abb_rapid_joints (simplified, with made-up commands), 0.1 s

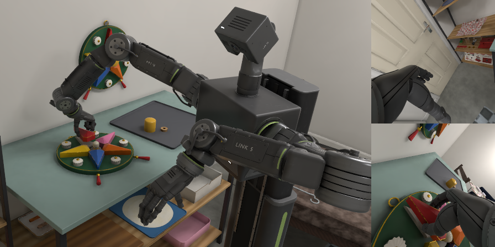R joints -55 132 -8 78 126 -71 152, 350 -579 67, -1 0 -100, -94 -34 1, 35, tips 13 14 104, 20 59 105, 5 64 105, -8 35 47, -18 35 42. L joints 134 60 -119 142 74 -73 83, 409 179 258, 0 0 -100, -100 0 0, 81, tips 13 10 103, 18 -89 104, 3 -90 105, -11 -90 102, -24 -88 86. Torso joints 700. Base. Camera 775 788 831, -50 -75 -44, -86 51 10
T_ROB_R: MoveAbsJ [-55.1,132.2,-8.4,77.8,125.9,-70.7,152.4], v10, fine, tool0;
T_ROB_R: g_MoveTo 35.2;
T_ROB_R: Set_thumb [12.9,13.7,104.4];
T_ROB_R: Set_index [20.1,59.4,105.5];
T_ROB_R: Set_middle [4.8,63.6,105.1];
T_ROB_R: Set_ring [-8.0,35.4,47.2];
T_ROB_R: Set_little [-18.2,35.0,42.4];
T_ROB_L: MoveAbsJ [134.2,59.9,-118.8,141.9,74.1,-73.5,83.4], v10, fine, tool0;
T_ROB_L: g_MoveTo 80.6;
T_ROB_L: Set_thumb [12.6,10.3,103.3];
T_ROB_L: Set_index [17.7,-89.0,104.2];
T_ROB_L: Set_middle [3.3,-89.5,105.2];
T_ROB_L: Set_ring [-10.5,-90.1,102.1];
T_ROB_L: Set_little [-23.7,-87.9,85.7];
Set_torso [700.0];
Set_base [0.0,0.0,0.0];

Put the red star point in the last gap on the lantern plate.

T_ROB_R: MoveAbsJ [-56.4,132.1,-7.5,77.2,126.1,-70.0,152.4], v80, fine, tool0;
T_ROB_R: g_MoveTo 20.2;
T_ROB_R: Set_thumb [13.9,27.8,102.3];
T_ROB_R: Set_index [19.6,52.7,103.4];
T_ROB_R: Set_middle [4.5,56.8,103.3];
T_ROB_R: Set_ring [-8.1,35.5,47.1];
T_ROB_R: Set_little [-18.0,35.1,42.3];
T_ROB_L: MoveAbsJ [134.2,60.0,-118.8,141.9,74.1,-73.4,83.3], v20, fine, tool0;
Set_base [-0.1,0.0,0.0];
